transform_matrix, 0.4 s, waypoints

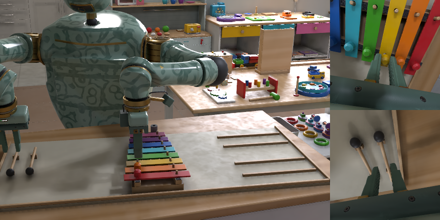R 597 -89 936, -24 -8 -97, 30 -95 0, 23. L 576 258 941, 0 0 -100, 96 29 0, 17. Base. Camera 1628 495 1456, -93 -15 -35, -16 99 0
right matrix: 0.921 0.303 -0.244 0.597 0.293 -0.953 -0.077 -0.089 -0.256 -0.001 -0.967 0.936; gripper: 0.023
left matrix: -0.288 0.958 -0.003 0.576 0.958 0.288 0.004 0.258 0.005 -0.001 -1.000 0.941; gripper: 0.017
base: 0.000 0.000 0.000

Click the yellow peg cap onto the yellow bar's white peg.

right matrix: 0.922 0.302 -0.244 0.597 0.292 -0.953 -0.075 -0.088 -0.256 -0.002 -0.967 0.936
left matrix: -0.288 0.958 -0.003 0.576 0.958 0.288 0.004 0.257 0.005 -0.001 -1.000 0.934; gripper: 0.000
